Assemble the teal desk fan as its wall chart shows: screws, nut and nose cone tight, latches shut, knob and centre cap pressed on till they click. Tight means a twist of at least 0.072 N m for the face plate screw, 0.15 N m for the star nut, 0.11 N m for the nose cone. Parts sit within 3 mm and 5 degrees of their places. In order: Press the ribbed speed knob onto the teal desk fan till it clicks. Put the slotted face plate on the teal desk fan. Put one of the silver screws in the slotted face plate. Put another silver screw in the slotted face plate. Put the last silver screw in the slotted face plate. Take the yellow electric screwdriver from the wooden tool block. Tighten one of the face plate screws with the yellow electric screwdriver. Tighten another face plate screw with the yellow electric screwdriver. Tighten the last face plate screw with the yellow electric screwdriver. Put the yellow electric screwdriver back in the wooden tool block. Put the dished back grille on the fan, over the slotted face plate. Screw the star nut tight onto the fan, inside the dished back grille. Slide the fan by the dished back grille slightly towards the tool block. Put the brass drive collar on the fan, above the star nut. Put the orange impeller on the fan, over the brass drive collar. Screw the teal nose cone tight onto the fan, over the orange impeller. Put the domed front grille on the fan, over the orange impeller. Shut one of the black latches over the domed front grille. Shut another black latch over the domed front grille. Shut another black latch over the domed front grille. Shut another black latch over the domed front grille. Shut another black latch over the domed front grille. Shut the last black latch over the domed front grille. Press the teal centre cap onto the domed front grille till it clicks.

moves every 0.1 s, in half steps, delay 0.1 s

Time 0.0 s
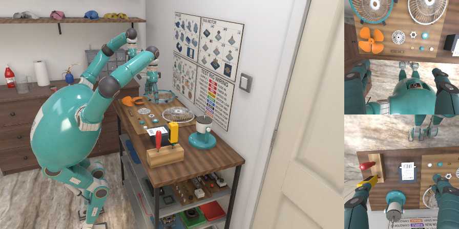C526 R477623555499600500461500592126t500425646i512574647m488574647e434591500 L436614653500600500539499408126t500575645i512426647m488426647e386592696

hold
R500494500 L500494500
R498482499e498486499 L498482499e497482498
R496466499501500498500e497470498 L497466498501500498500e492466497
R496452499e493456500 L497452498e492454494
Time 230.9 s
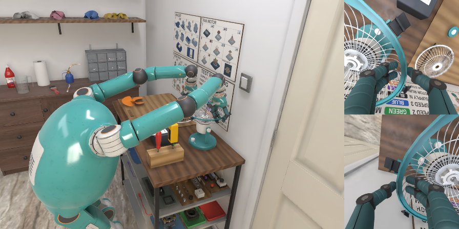C526 R573651545520598507435508576015t500483645i512516647m488514647e517604482 L535648588509598519434492575014t500516645i512485647m488486647e456605586

Rt500504501m500495500 Lt500496500m500505500
Rt500505500m500499499 Lt500495500m500505500
Rt500506499m500500499 Lt500499500i500503499m500501500
Rt500506499 Lt500490496i500511496m500508496
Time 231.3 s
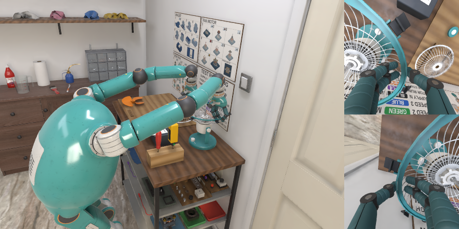C526 R573651545520598507435508576010t500488646i512517646m488513647e517604482 L535648588509598519434492575010t500513646i512485647m488488647e456605586

Rt500509496i500494498m500490497 Lt500481490i500519492m500516492
Rt500518490i500485494m500481492 Lt500474484i500524489m500522489
Rt500525484i500478490m500474488 Lm500519490
Rt500524485m500476489 Lt500474485m500519491
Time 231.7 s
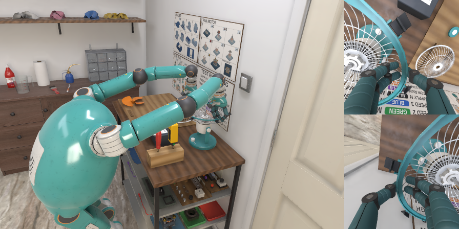C526 R573651545520598507435507576006t500490645i512516645m488512646e517604482 L535648588510598518434493575006t500512645i512486647m488491646e456605586

Ri500479491
Rt500524485i500480492
hold
hold
R500498500 L500498500
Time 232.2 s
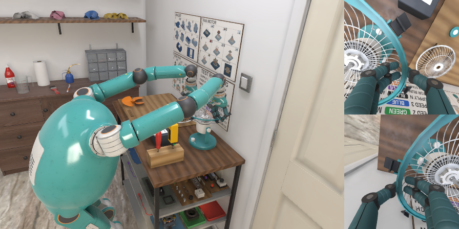C526 R573651545519598508435506576005t500491645i512515645m488511646e517604482 L535648588510598518434493575006t500512645i512486647m488491646e456605587

R499496501 L501496499
R499494501 L501494499
R497492503 L501492499
R497488503 L503488497
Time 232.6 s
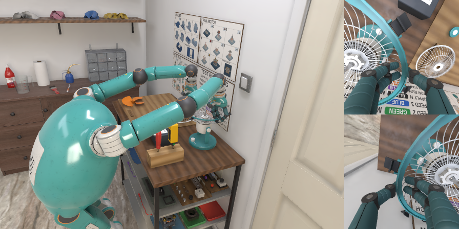C526 R573651545519598508435506576005t500490645i512514645m488510646e517604482 L535648588510598518434493575006t500512645i512487646m488491646e456605586

R497486503 L501486496
R497486503 L499486496
R496484501497500497500t500526485i500483493m500479490 L499484496t500473484i500519491m500518491
hold
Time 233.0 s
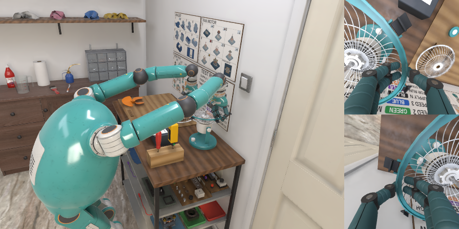C526 R573650546519598507435507576005t500489645i512513645m488510646e517604483 L536647588509598518434493575005t500513646i512489646m488492646e457604585

hold
hold
hold
hold
R493492499 L494490494
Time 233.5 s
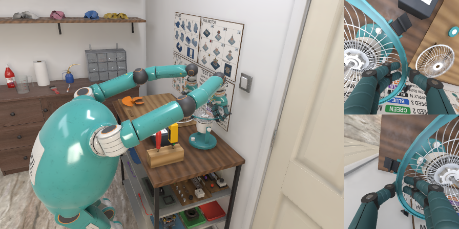C526 R573650546519598507436507576005t500489645i512513645m488509646e516604483 L536647588509598518434493575005t500513646i512489646m488492645e457604585

R490492499 L491490494
R484492499 L486492494
R480492497 L482492493t500472483i500518493m500517492
R476492496 L477492492
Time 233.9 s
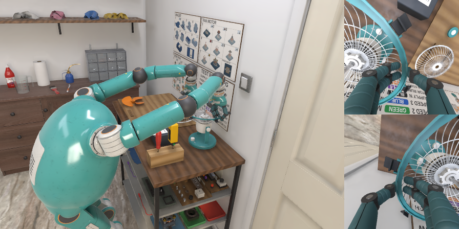C526 R571650545519598507435507576005t500489645i512512645m488509646e518603480 L533647588510598518434493575005t500513646i512489645m488492645e455604588

R472484494 L473484490
R472484494 L473486490
R472488494497500497500 L473488490
R475494494t500527484i500485494m500480490 L476492490
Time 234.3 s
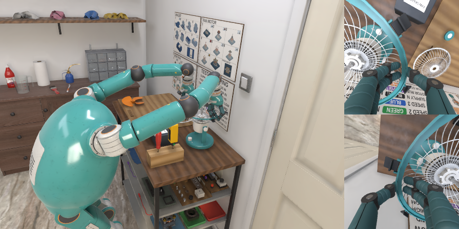C526 R566649544519598507436507576005t500489645i512512645m488509646e519601475 L528646587510598518434493575005t500513646i512489646m488492646e451602594

R479492496 L480492492
R483490497 L484490493
R486492497 L489490494
R490492499
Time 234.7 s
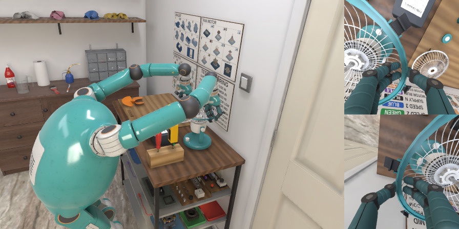C526 R563649544519598507435507576005t500489645i512512645m488509646e519600472 L525646586510598518434493575005t500513646i512490646m488492646e449602596

hold
hold
hold
R496494499e496492504 L496492493
R494496500e496494501 L496494493
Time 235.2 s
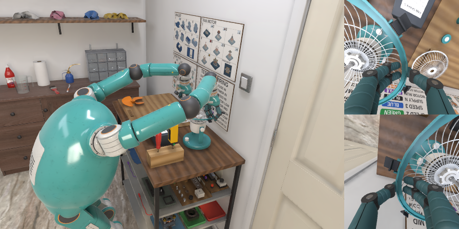C526 R563649543519598507435507576005t500489645i512512645m488509646e519600472 L525646586510598518434493575005t500513646i512490646m488492646e448602597

R493496499e497494500 L496496493
R494496500e497496500 L497496494t500471482i500517493
R496498499e499498501 L499498496
R497502500e497500503 L499500496
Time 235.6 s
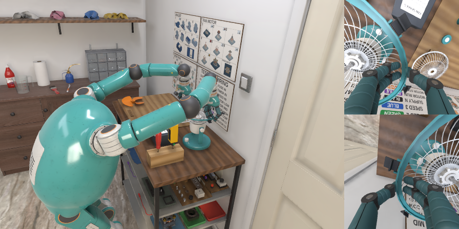C526 R562650543519598507435507576005t500489645i512512645m488509646e520600472 L525647586510598518434493575005t500513646i512490646m488492646e448602597

R497500500e499500504 L497500497
R496500499e500502503 L494500497
R497502497e499498501
Re499498501 L496502499
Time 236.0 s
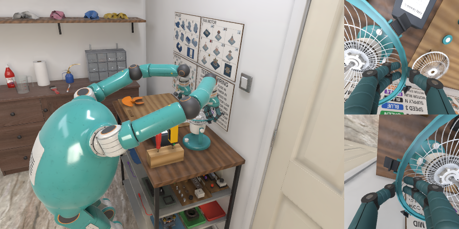C526 R562650543519598508435506576005t500489645i512512644m488509646e520600471 L524648586510598518434493575005t500513646i512489646m488492646e448603598

hold
hold
hold
R499494499500500500500 L499494499500500500500
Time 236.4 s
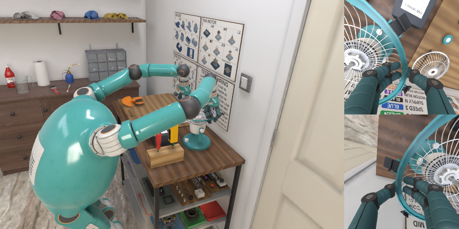C526 R562651543519598508435506576005t500489645i512512644m488509646e520600471 L524648586511598518434494575005t500513646i512489646m488492646e448602598

Rt500527483i500486495
hold
Lt500471481i500516493m500516492
hold
R499492499500500500500 L499492499500500500500
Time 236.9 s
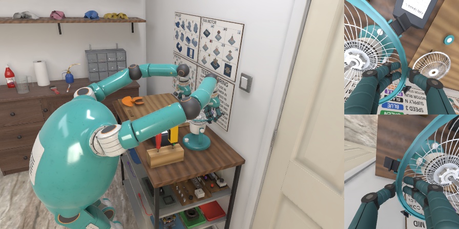C526 R562651543517598509435505576004t500489645i512512645m488509646e520600471 L525648586511598516434495575005t500513645i512490646m488492646e447602598

hold
hold
R496492499
hold
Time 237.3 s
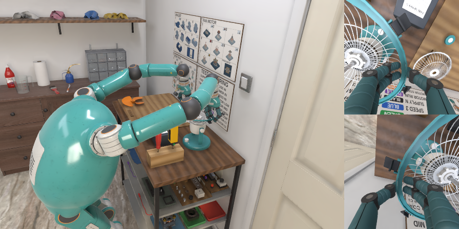C526 R562651543516598510435503576004t500490645i512512645m488509646e520600471 L525648586512598515434497575005t500512645i512490646m488492646e447603599

R499492499500500500500 L497492497500500500500
hold
R496492499
hold
